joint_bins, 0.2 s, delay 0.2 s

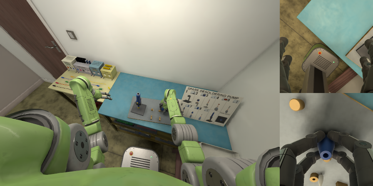R joints -6 -3 59 24 151 96 -49, 524 -151 29, 0 0 -100, -90 -44 0, 3, tips 19 -10 146, 18 10 146, -18 9 146, -18 -10 146. L joints 30 -30 71 81 126 149 -140, 415 359 233, 18 -2 -98, 60 -79 13, 126, tips 18 74 147, 18 -74 147, -18 -74 147, -18 74 147. Torso joints 815. Base. Camera 105 12 852, 57 9 -82, 15 -99 0

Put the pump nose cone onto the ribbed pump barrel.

127 121 142 130 123 140 115 0 128 128 128 128 128 127 128 128 128 128 128 128 128 128 128 128 128 128 128 255 128 128 128 128 128 128 128 128 128 128 128 128 128 128 128 128
